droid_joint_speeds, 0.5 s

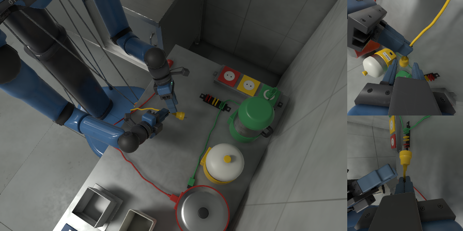R joints -5 -1 109 57 -90 7, 448 1 142, 11 85 -52, 19 -53 -83, 5. L joints -22 -2 128 6 -93 -124, 470 37 167, 48 -29 -83, -40 77 -50, 42. Torso joints 711. Base. Camera 701 -285 1174, -20 27 -94, 86 51 -4

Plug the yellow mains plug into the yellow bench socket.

[0.00, 0.00, 0.00, 0.00, 0.00, 0.00, 0.94, -0.08, 0.06, -0.20, -0.11, 0.10, 0.03, 0.56, 0.000, 0.000, 0.000, 0.000]
